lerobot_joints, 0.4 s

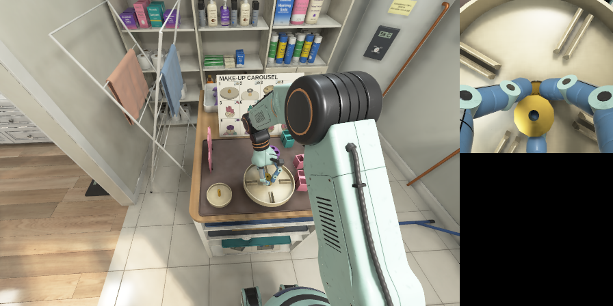R joints -9 39 92 -12 69 -73, 421 28 909, -41 -25 -88, -5 97 -25, 10, tips 0 -13 144, 10 6 143, -13 8 144. Torso joints 286. Base. Camera 49 206 1532, 64 -4 -76, -6 -100 0
{"j1.pos": -9.4, "j2.pos": 39.1, "j3.pos": 92.2, "j4.pos": -12.0, "j5.pos": 69.1, "j6.pos": -73.3, "grip.pos": 7, "thumb_x.pos": 0.0, "thumb_y.pos": -13.1, "thumb_z.pos": 144.5, "index_x.pos": 10.5, "index_y.pos": 6.0, "index_z.pos": 143.4, "middle_x.pos": -12.5, "middle_y.pos": 7.5, "middle_z.pos": 144.4, "t1.pos": 285.7, "forward.pos": 0.0, "left.pos": 0.0, "turn_left.pos": 0.0}

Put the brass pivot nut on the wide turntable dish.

{"j1.pos": -9.5, "j2.pos": 39.4, "j3.pos": 92.0, "j4.pos": -12.6, "j5.pos": 71.9, "j6.pos": -73.2, "grip.pos": 0, "thumb_x.pos": 0.0, "thumb_y.pos": -9.8, "thumb_z.pos": 143.5, "index_x.pos": 8.2, "index_y.pos": 4.8, "index_z.pos": 142.5, "middle_x.pos": -7.5, "middle_y.pos": 4.5, "middle_z.pos": 142.4, "t1.pos": 285.7, "forward.pos": 0.0, "left.pos": 0.0, "turn_left.pos": 0.0}
